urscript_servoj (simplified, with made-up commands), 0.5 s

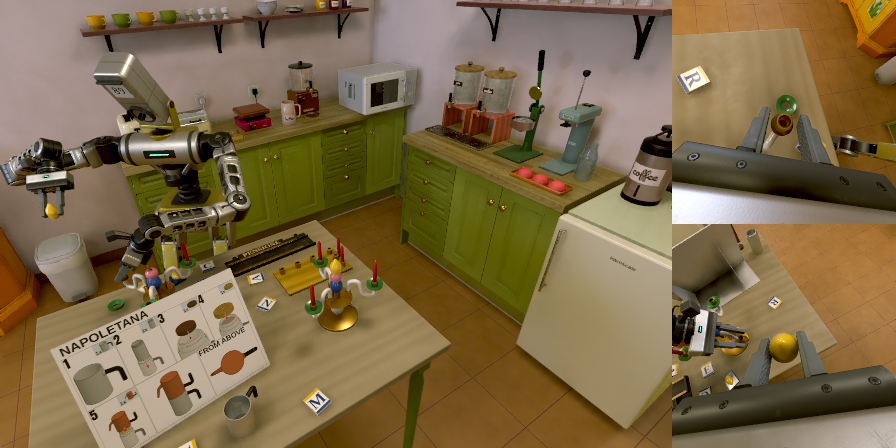R joints 82 60 -55 128 -111 85 49, 466 -197 342, 70 18 -69, 25 -97 -1, 32. L joints 62 21 -60 80 -98 68 -34, 530 -22 148, 12 -64 -76, -99 -16 -1, 35. Torso joints 420. Base. Camera 1444 684 914, -84 -2 -55, 0 100 -3
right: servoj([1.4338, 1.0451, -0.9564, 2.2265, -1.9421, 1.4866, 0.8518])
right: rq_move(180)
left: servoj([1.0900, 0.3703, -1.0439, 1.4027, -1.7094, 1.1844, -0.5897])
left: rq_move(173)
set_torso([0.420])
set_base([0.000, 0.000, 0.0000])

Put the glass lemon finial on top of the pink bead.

right: servoj([1.4223, 0.8498, -1.0302, 2.1616, -2.0575, 1.4892, 0.8917])
right: rq_move(203)
left: servoj([1.1453, 0.4985, -0.9829, 1.5464, -1.6458, 1.2739, -0.5068])
left: rq_move(184)
set_base([0.000, 0.000, 0.0003])
